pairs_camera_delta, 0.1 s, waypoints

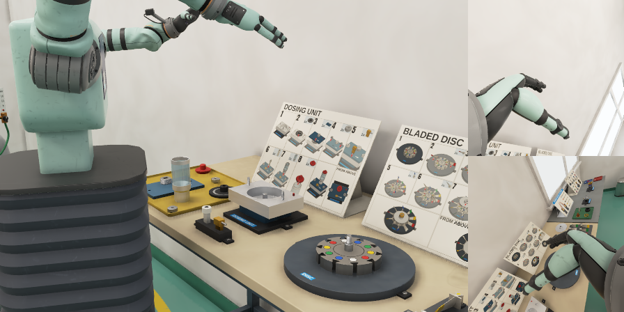R 62 -258 1140, 48 20 85, 71 48 -52, 81, tips 13 -10 103, 18 89 104, 3 90 105. L -89 -435 1639, 63 4 -77, -65 57 -50, 81, tips 13 10 103, 18 -89 104, 3 -89 105. Base. Camera 610, -2 -96 -27

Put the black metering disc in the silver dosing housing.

R: position x=-2 y=-1 z=+1 rotation rx=-0.3 ry=+0.1 rz=-0.1 | L: position x=-2 y=+0 z=+1 rotation rx=-0.2 ry=-0.1 rz=-0.1 | base forward=+15 left=-16 turn_left=-5.5
